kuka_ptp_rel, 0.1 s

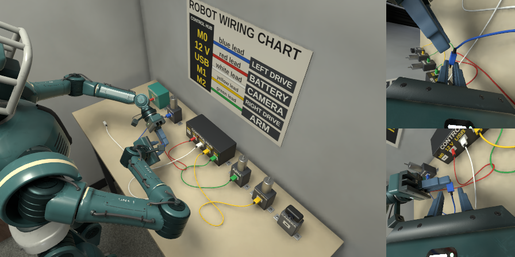R joints 63 36 -98 121 6 -60 -57, 453 -18 122, 70 40 -59, -1 -82 -57, 34. L joints 60 32 -80 79 117 -46 22, 501 4 104, 0 -82 -58, 0 58 -82, 11. Torso joints 496. Base. Camera 130 -699 954, 43 57 -70, 80 -60 0

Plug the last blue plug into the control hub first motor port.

R: PTP_REL {A1 -0.48, A2 -0.27, A3 0.02, A4 -0.72, A5 -1.07, A6 0.48, A7 0.33}
L: GRIP(0.0)
